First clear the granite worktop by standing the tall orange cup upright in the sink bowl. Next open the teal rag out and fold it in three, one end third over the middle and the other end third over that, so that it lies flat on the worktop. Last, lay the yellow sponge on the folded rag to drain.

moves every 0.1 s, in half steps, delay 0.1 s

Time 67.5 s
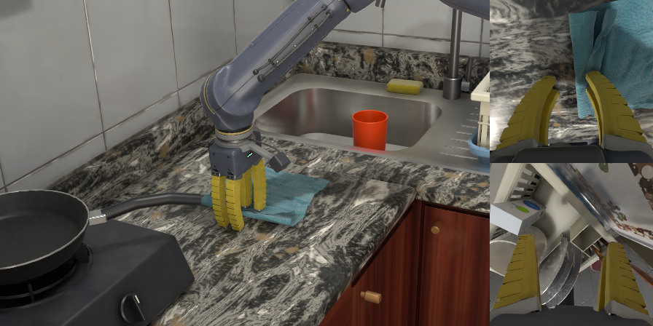C525 R674605627500600500599500511110e754555597 L492658546502600504553496585052e560549550

hold
hold
hold
L503510500
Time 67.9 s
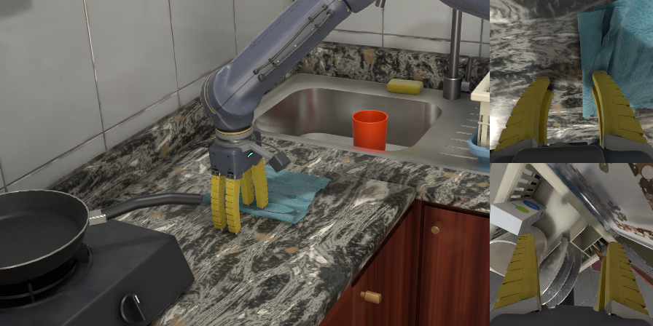C525 R674605627500600500599500511110e754555597 L492658546502600503552496585072e561549551

L507510510497500500500
L512510517496500501500
L517510522
L517510525499500501500
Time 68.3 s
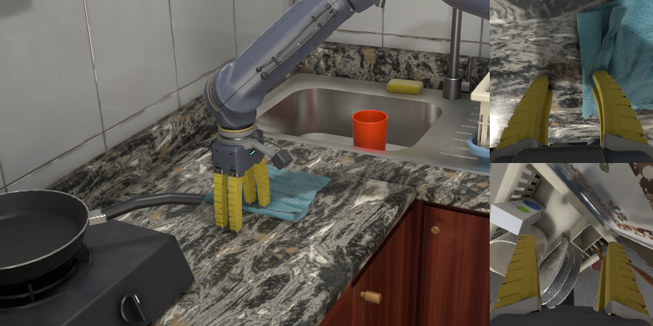C525 R674605627500600500599500511110e754555597 L493658548501600502553498585073e563550552

R500502500 L517510525496500501500
L514510522
hold
L503510503
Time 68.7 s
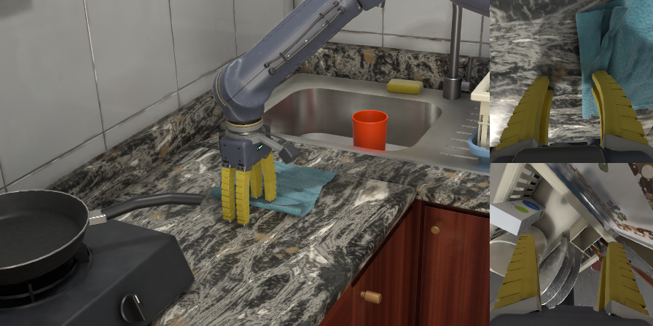C525 R674606627500600500599500511110e754555597 L496658552501600501553499585073e566550556

hold
R499500501
hold
L501506501
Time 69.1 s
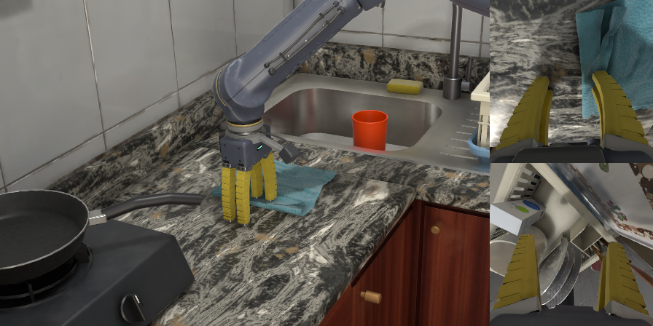C525 R674606627500600500599500511110e754555597 L496658552501600501553499585073e566550556

L501504501
hold
L501502501
hold
